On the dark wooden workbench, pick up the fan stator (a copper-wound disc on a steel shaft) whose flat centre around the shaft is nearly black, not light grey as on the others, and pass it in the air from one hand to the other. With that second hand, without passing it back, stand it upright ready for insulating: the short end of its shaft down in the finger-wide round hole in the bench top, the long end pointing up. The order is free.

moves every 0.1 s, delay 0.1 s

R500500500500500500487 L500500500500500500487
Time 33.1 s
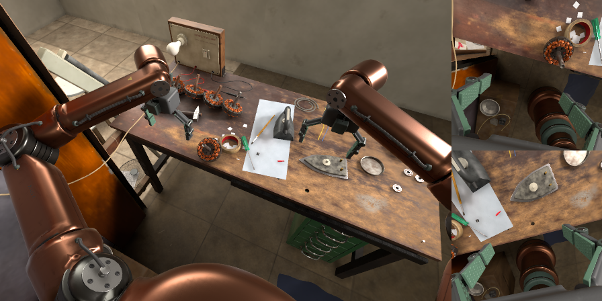C555 R581649365500600500591500458138e616594282 L454653385500600500591500458138e385607331

R500500499501499500500 L501500499501501500500
R500501498504498500475 L501501499502502499475
R501502496507496501500 L502501498504504498500
R501503494510494501475 L503502498505505497475
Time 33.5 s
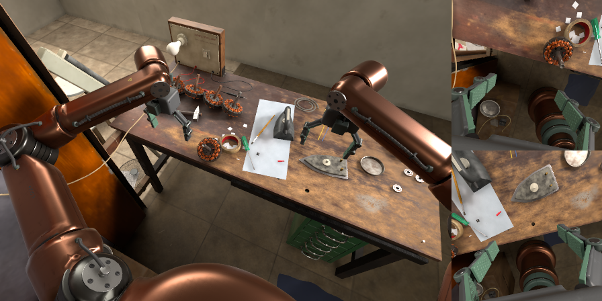C555 R581649364500600503592501460115e618594281 L454653385501600502590500457115e384606330

R502503493513491501500 L505503497507506497500
R501504493516489501480 L506504497508508496480
R501505492518488502500 L507505496510509495500
R501506491520487502478 L507505496512511494478
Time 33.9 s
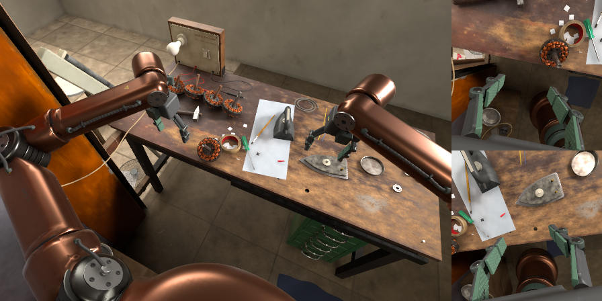C555 R581650362498598519595508470088e627597272 L455654384505599510586501450088e381605326

R502506490520486503500 L508506495513511494500
R502506490521486503481 L508506496513512494481
R502506489521486503500 L509506495513512493500
R501506489521486502478 L509506495513513493478
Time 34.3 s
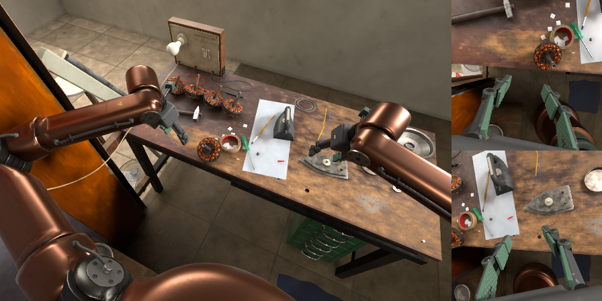C555 R582653359490590542598516490058e637603259 L458657383515596524578503438058e374602319

R501505489521486502500 L509507495514513493500
R500505490521486502489 L509506495514513493492
R501506490522486502500 L509507495514513493500
R501506489522486502500 L509506495513513493500
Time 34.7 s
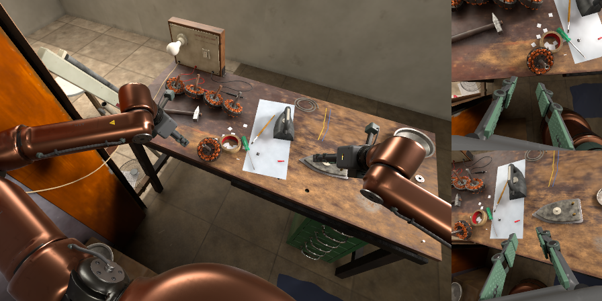C555 R582655356480578560598518509043e645610245 L461659382526590535569509428046e369594311

R501505489522486502500e515519451 L509506495513513494500
R501505488521486502500 L509506495514513493500
R501505489521486502500 L509506495514513493500
R501506489521486502500 L509507495513513493500
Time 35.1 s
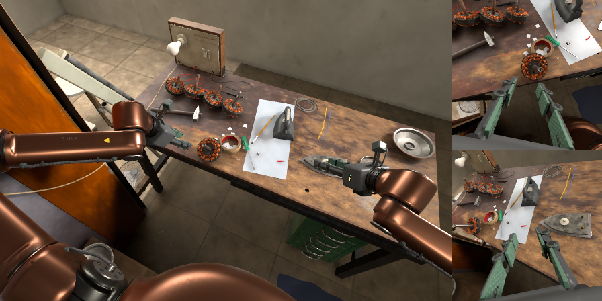C555 R583656353469562572595515528043e649616230 L464661381537582544560516421046e369580304

R501506489522486503500 L509506494512512494500
R501506490521486503500 L508506495512512494500
R501506490520487502500 L507506495511511494500
R501504490519488502500 L507505495510510495500
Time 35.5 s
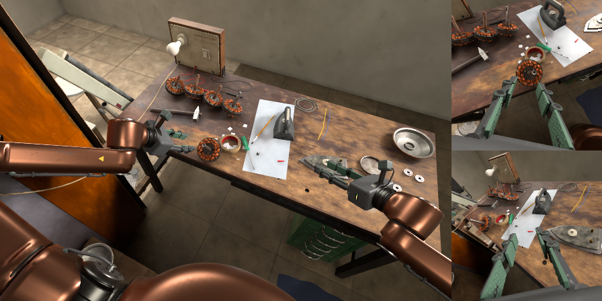C555 R583658350458546578590510543043e651622218 L466663380546574549551522417046e370574301

R501504491517489502500 L506504496509509495500
R501504492515490501500 L506504497508508496500
R501503494513492501500 L505503497507507496500
R501503495511493501500 L504504497505506497500
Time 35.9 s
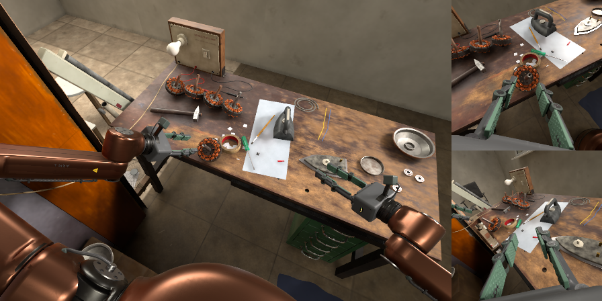C555 R583659347448532579584503554043e651624213 L468664378554567551545528415046e369576300

R500502496508495501500 L503503497504505498500
hold
hold
hold
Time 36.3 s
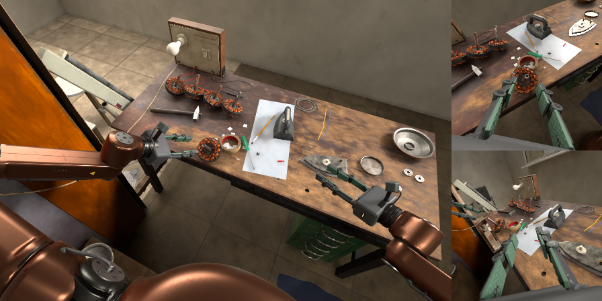C555 R583660346444526579582500558043e651625212 L469665378557564551542530414046e368578300

hold
L501500501
L505504504
L510510509500500500495
L516517514
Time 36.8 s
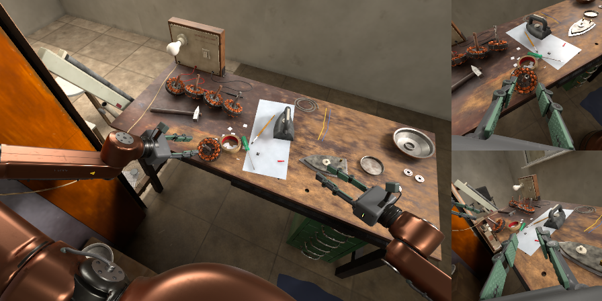C555 R583660346444526579582500558043e651625212 L470665379557564551542530414046e368581302

L519522517500499500493
L521523518
L520522516500499500500
L517518514
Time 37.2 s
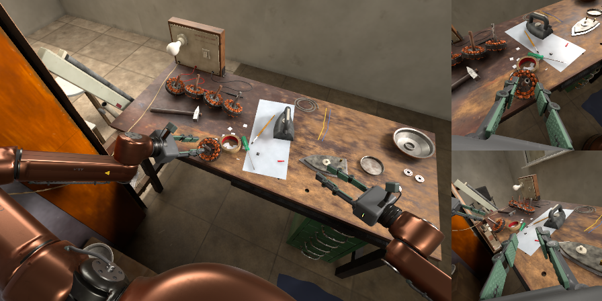C555 R583660346444526579582500558043e651625212 L475672384557564551542530414039e368595309

L514514511
L508509507
L505505503500500500497
hold
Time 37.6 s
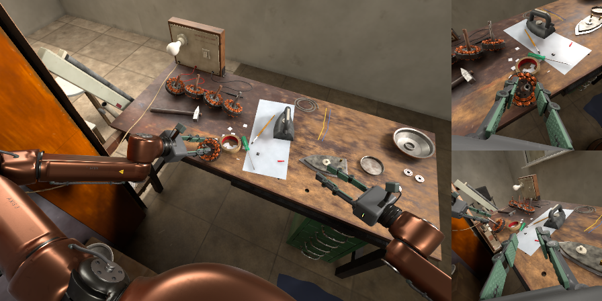C555 R583660346444526579582500558043e651625212 L479677387557564551542529414039e369602313

L500500500500500500463
hold
hold
L500499500
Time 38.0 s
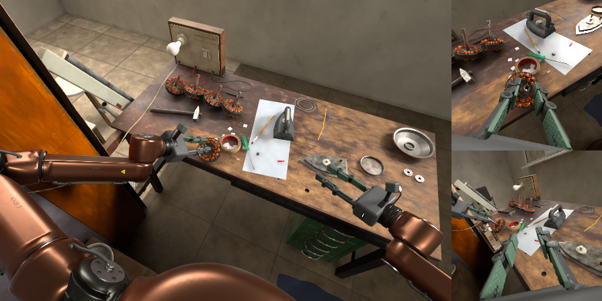C555 R583660346444526579582500558043e651625212 L480677387557564551542529414021e369602313

hold
hold
hold
hold
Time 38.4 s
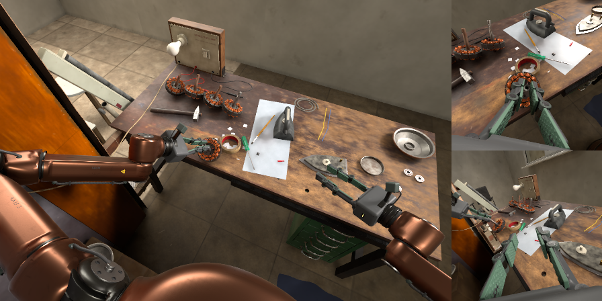C555 R583660346444526579582500558043e651625212 L480677387557565551542529414014e369602313

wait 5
L500498499
hold
hold
L501497502498500501500
L503496505495500502500
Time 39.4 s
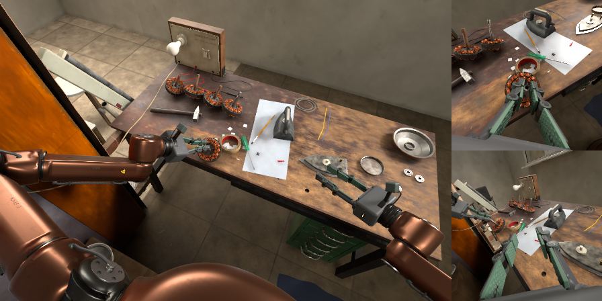C555 R583660346444526579582500558043e651625212 L480677387557565551542529414013e370602313

L504494509492500504500
L506493513489500505500
L507493517486499507500
L507491520482500508500
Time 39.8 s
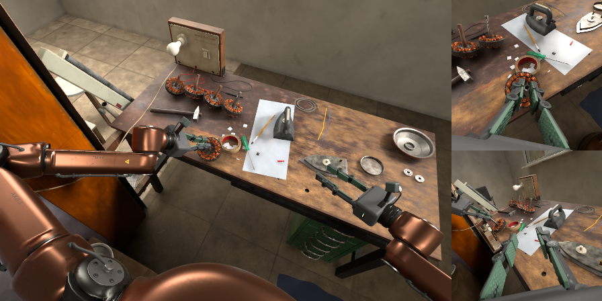C555 R583660346444526579582500558043e651625212 L481676391554572544541523412013e374599318

Re500501500 L509490521481499509500e531495533
L510486520480500509500e533496534
L510474516484500507500e530495528
L508461512488500505500e523491520
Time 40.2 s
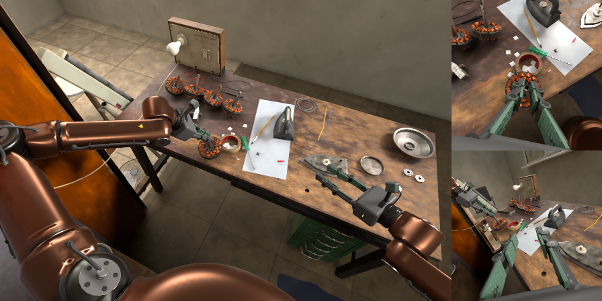C555 R583660346444526579582500558043e651625211 L484673397545586524540504408013e384598328

L506451506e513487509
L502450502e507484503
L501455499500500500500
L499463500
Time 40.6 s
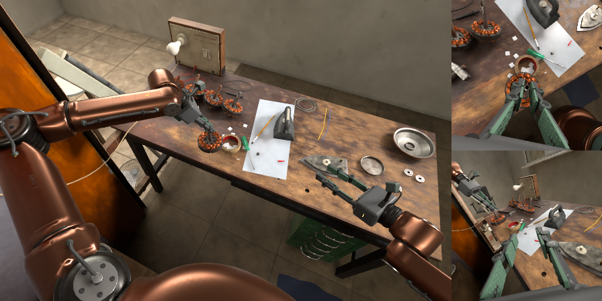C555 R583660346444526579582500558043e651624212 L485659399543588519540500408013e387594331

L499473499
hold
L500492499
hold
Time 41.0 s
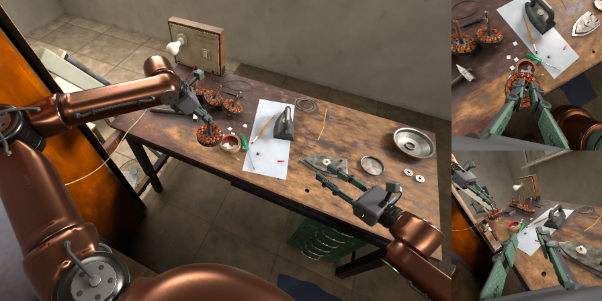C555 R583660346444526579582500558043e651624211 L485653399543588519540500408013e387592330

hold
L506494496500502500500
L513493493500504500500
L522491489500506500500
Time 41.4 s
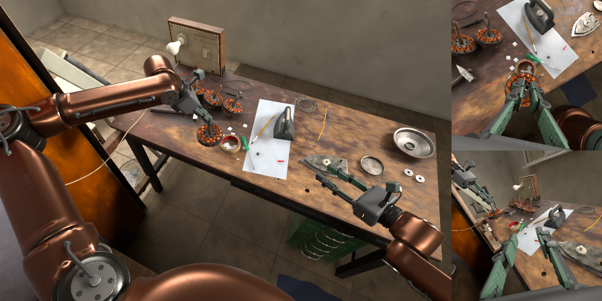C555 R583659346444526579582500558043e651624211 L487653399543588518538500408013e388592331

L529490486500507499500
L537488482500509499500
L543486480500511499500
L552486476500513499500
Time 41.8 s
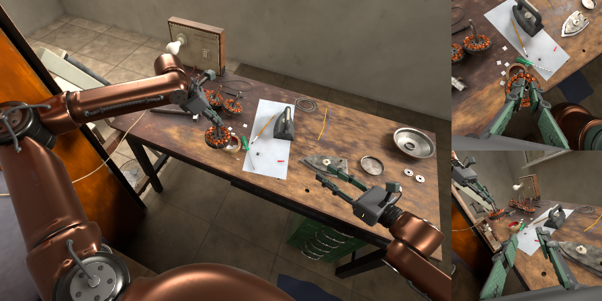C555 R583659346444526579582500558043e651624211 L499650393545588513528500404013e393594335

L557487474500514499500e536503523
L561488472501515499500e540505524
R500499499 L562490471501516499500e542505523
L563492470500516499500e547505523
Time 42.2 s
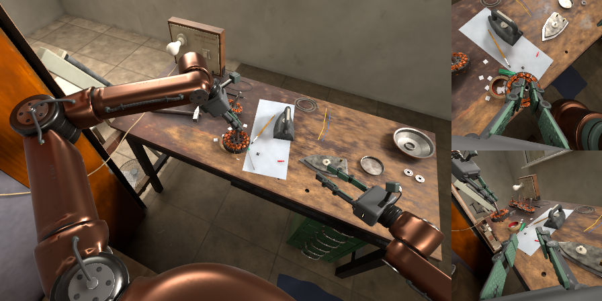C555 R583660346444526579582500558043e651625212 L519648385546588506512500401013e405596343

L564494470500516498500e548505521
L564496470500516499500e553504520
L563498470500516499500e555506518
L561500471500516499500e554506515
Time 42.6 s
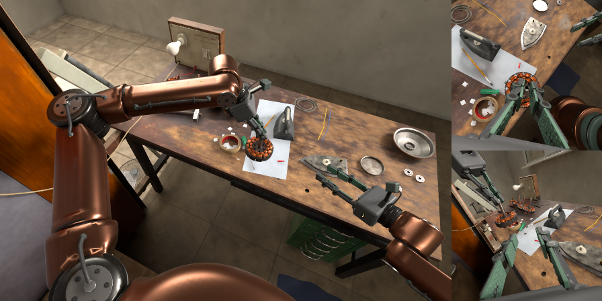C555 R583660346444526579582500558043e651624212 L537648377547588498496500400013e421598350

L559502472500515499500
L554503474500514499500
L550504476500512499500
L544504479500511499500
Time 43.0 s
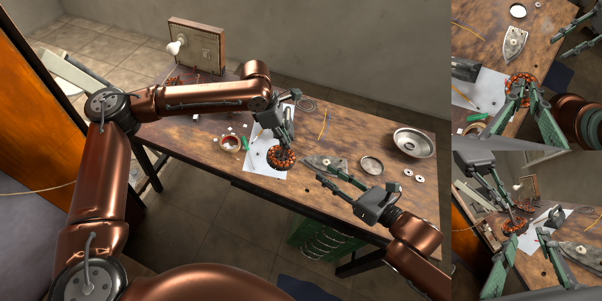C555 R583660346444526579582500558043e650625212 L555650369546588490480499402013e438600353

L540504481500510499500
L533504484501509499500
L529503486500507499500
L523502488500506499500e526501500
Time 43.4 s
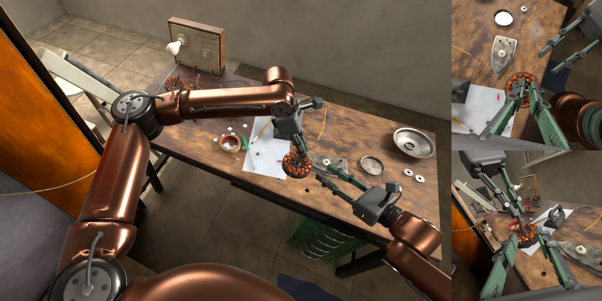C555 R583660346444526579582500558043e650625212 L567653364545588485470499405013e449603354

L518501491500504499500e522500500
L511499493500503500500e513498499
Le506499499
hold
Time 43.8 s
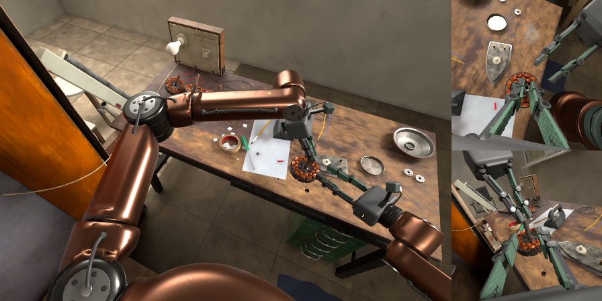C555 R583660346444526579582500558043e650624212 L572654362545588483466499406013e455604354

hold
L499496500
hold
R497500502500500500497
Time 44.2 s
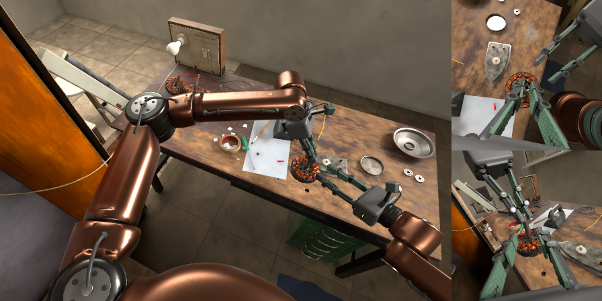C555 R583660346444526579582500558043e650625212 L572655362545588483466499406013e455604354

R493502508
R488504515500500500495
R484507522
R482508525500500500497
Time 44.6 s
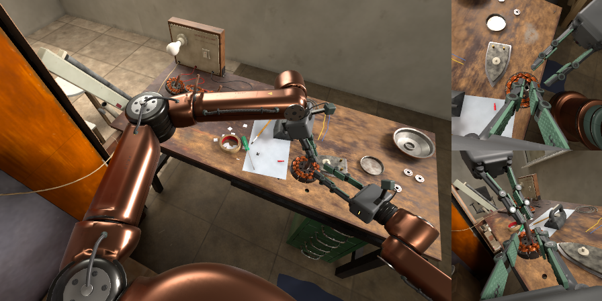C555 R580662351444526579582500558037e649628216 L572654362545588483466499406013e455604354

R482508525
R484507523500500500497
R486506518
R490504513
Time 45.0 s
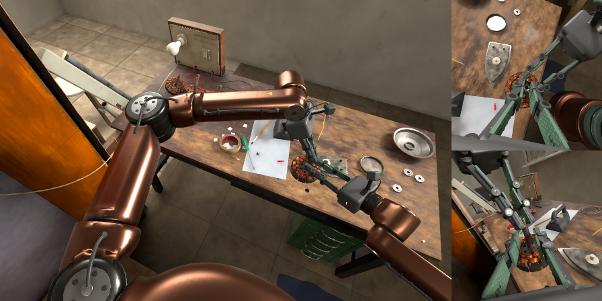C555 R575664358444526579581501558032e647634224 L572654362545588483466499406013e455604354

hold
hold
hold
R500499499500501500469
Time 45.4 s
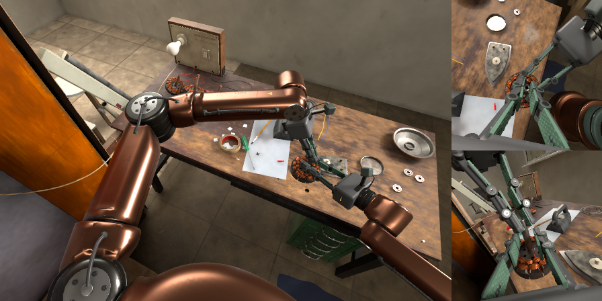C555 R574665360444526579582500558032e646636226 L572654362545588483466499406013e455604354

hold
R499499499500500500500
hold
hold
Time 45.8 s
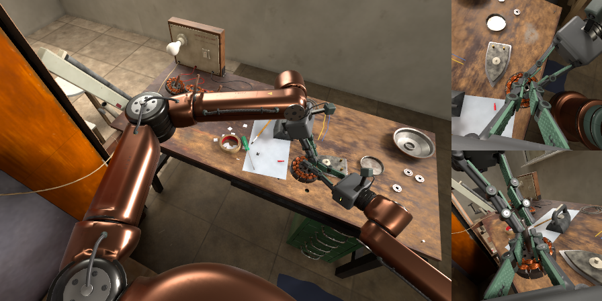C555 R574665360444526579582501558015e646637226 L572654362545588483466499406013e455604354

hold
hold
hold
hold
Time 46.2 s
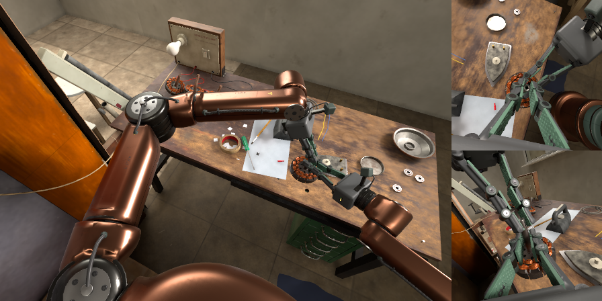C555 R574665360444526579582501558014e646636226 L572654362545588483466499406013e455604354

hold
hold
hold
R499498498
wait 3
L500500500501500500516
hold
hold
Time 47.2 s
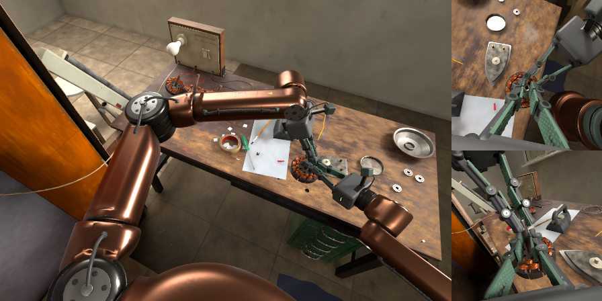C555 R574666359445527579582501557014e646637226 L573654362545588483466499406016e455604354

L498502499
hold
hold
L498499499500500500508
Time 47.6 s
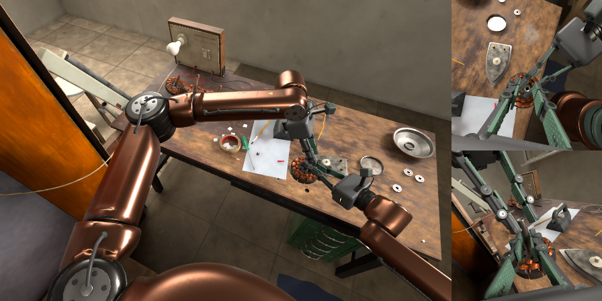C555 R574665359444527579582501558014e646636226 L572654362545588483466500406030e455604354

L496492500
R500497499 L492485502500500500516
R503500496 L488475504
R507505493 L484469505500500500512
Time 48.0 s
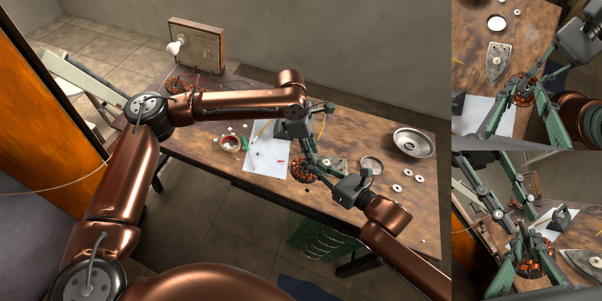C555 R574665359444526579582501558014e646636226 L570651363545588484466500406046e454602354

R513511488 L482465505
R517516485 L482465506500500500513e486481499
R519519483 L483467505
R519521484 L485469505500500500512
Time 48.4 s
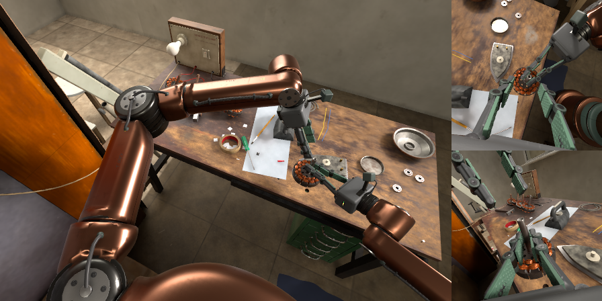C555 R578670356444526579582501558014e647635222 L566642364545588484466500406061e449597354

R514521487 L486474504
R509521491 L489478504
R504518496 L492485502
R501515498
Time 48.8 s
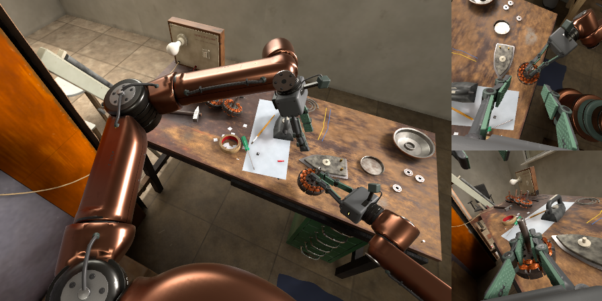C555 R582678352444526579582501558014e647636219 L561633366545588484466500406070e447593353

R499508499501500500500
hold
hold
hold
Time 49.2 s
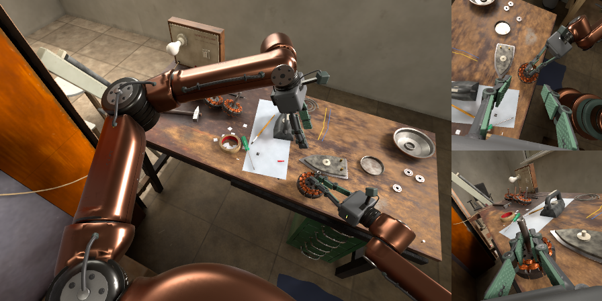C555 R582681352444526579582500558014e647638219 L561632366545588484466500406070e447593353

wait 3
L499500499
hold
hold
R500500500 L499499499
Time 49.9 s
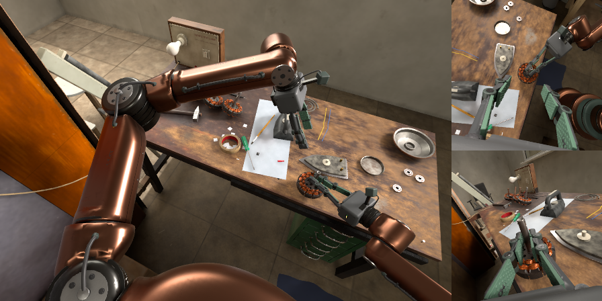C555 R582681352444526579582500558014e647638219 L561632366545588483466499406070e447593353

R500502500
R500506500
R499507499
R499509499
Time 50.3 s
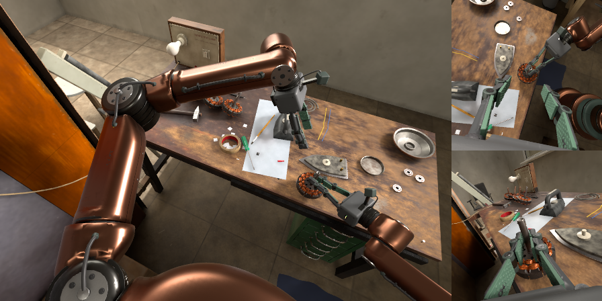C555 R582683353444526579582500558014e646639219 L561632366545588483466499406070e447593353

R499509499
R500509499
R500509499
R500508499
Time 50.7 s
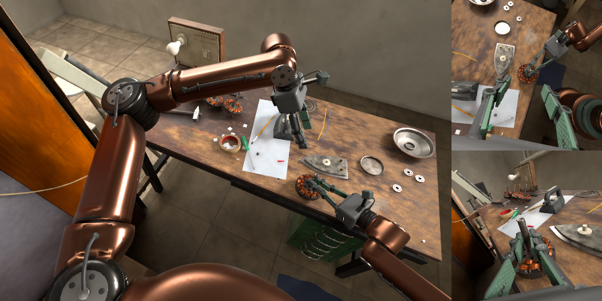C555 R582687353444526579582500558014e645642220 L561632366545588483466499406070e447593353

R500506499
R500504499
hold
hold
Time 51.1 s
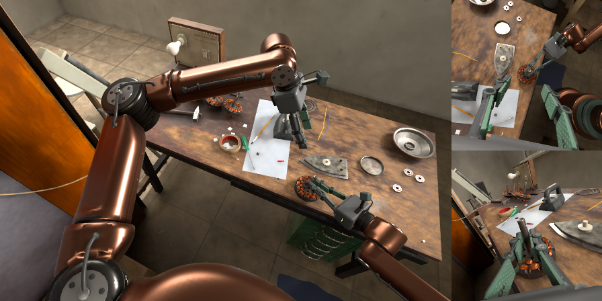C555 R582689353444526579582500558014e645643220 L561632366545588484466500406070e447593353

R500498499500500500518
hold
hold
hold
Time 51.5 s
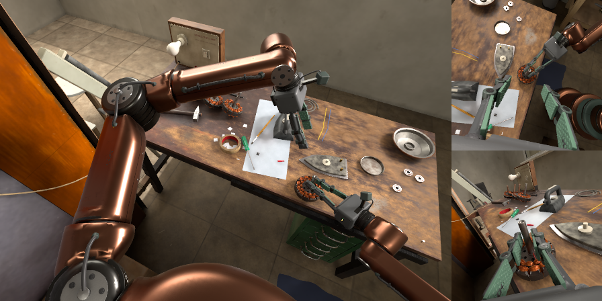C555 R582688353444526579581500558032e645643220 L561632366545588484466500406070e447593353

hold
hold
R500500498500500500509
R505498493
R510495485500500500517
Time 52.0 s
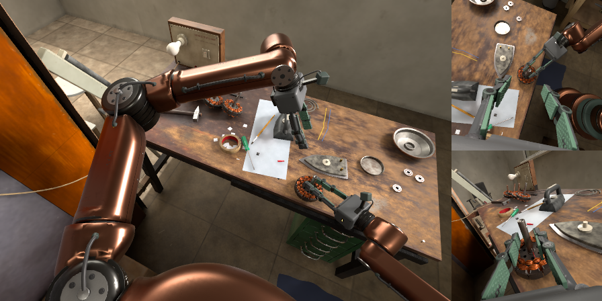C555 R583688352444526579582500558038e645642219 L561632366545588484466500406070e447593353

R517490476
R521486469500500500513
R523480466
R523475466500500500514
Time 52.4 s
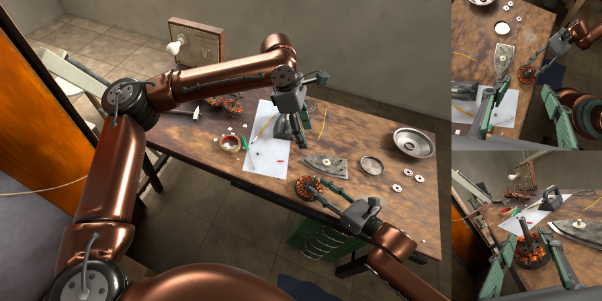C555 R589685344444526579582500558059e648635211 L561632366545588483466500406070e447593353

R521472469
R518472473500500500513e507459477
R514476478
R511480483
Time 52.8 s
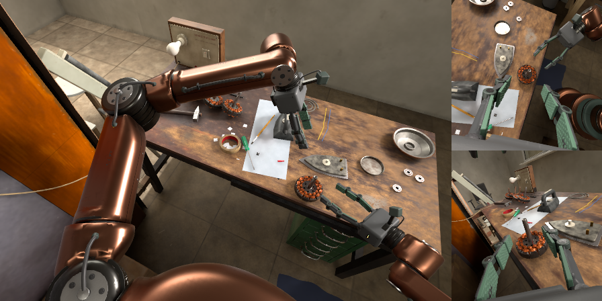C555 R595677336445526579582500557074e651623203 L561632366545588483466500406070e447593353

R507487489
hold
R501497498
hold
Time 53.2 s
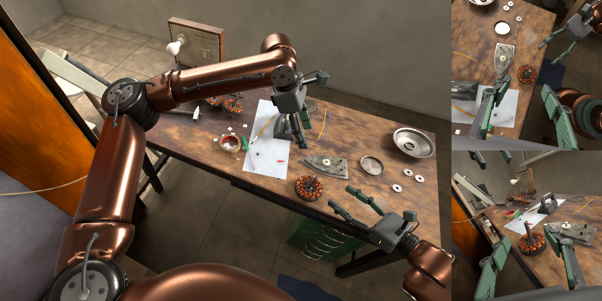C555 R597673332445526579582500557075e651618201 L561632366545588484466500406070e447593353

hold
hold
hold
R501500500
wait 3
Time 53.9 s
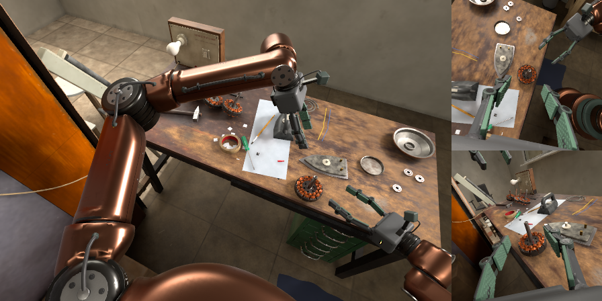C555 R597673332445526579582500557075e651618201 L561632366545588484466500406070e447593353

hold
hold
hold
hold
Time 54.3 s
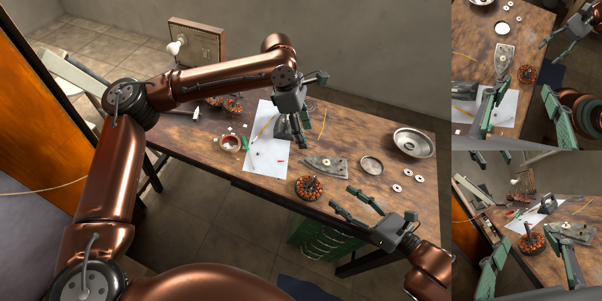C555 R597673332445526579582500557075e651618201 L561632366545588484466500406070e447593353

hold
hold
hold
hold
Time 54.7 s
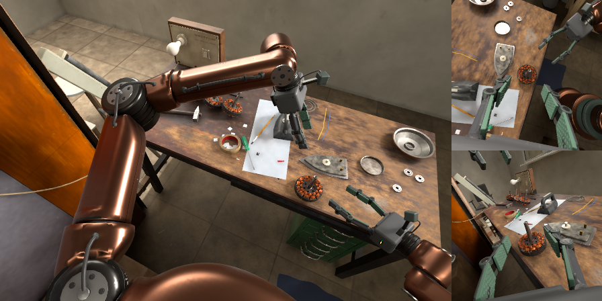C555 R597673332445526579582500557075e651618201 L561632366545588484466500406070e447593353

done
